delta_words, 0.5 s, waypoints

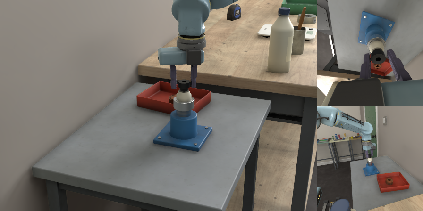R 74 404 1050, 0 100 1, -99 1 -11, 37. Camera 555, 0 41 91, 100 1 0

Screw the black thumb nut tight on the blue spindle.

R left 8 away 11 ccw 45
